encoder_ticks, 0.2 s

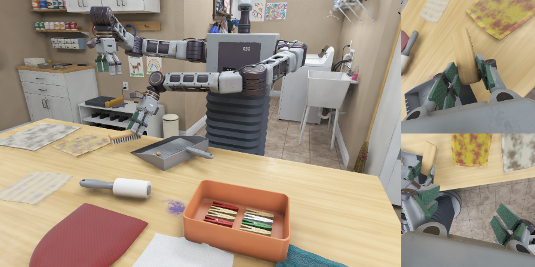R joints 101 83 -80 103 -84 110 -133, 478 -496 284, -1 0 -100, -43 -91 0, 112. L joints 77 -16 -92 68 -139 73 54, 566 -320 76, 59 -21 -78, -54 -82 -20, 45. Torso joints 387. Camera 1381 292 464, -86 -33 -38, -37 93 1
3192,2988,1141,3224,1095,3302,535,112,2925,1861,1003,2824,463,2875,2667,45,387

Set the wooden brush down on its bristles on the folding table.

3193,2988,1141,3224,1096,3302,536,112,2905,1846,985,2790,450,2836,2659,36,387
